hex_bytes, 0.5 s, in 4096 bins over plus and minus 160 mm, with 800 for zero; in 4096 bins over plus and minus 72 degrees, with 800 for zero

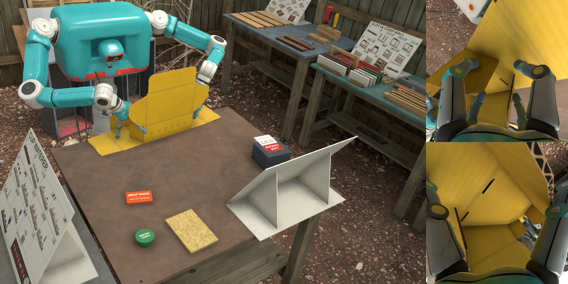R -242 884 1445, 54 75 39, 62 -66 42, 126, tips 0 -105 99, 105 0 99, 0 104 100, -105 0 99. L -31 901 1604, -36 88 -30, 69 47 55, 71, tips 0 45 124, 48 0 125, 0 -39 124, -52 0 126. Base. Camera 1706, 5 55 83, 100 -9 0

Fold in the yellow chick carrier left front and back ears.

80080080080080080000080080080080080080080080080080080080D8037CC83981A7FB80258E8008607FE8B88007ED8007488097838007D2800800800
